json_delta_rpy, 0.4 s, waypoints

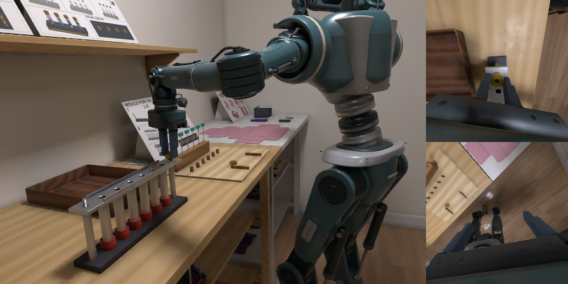R 361 -208 424, 0 0 -100, 0 -100 0, 110. L 243 525 154, 0 1 -100, -98 -21 0, 27. Base. Camera -526 937 377, 78 -58 -23, -60 -80 -5

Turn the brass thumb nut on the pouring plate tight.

{"right": {"position": {"x": -0.2, "y": -0.4, "z": -0.7}}, "left": {"position": {"x": -1.0, "y": 0.2, "z": -0.1}, "rotation": {"roll": -0.4, "pitch": 0.5, "yaw": -51.1}, "grip": 0.24}, "base": {"forward": 0.0, "left": -0.2, "turn_left": 0.0}}
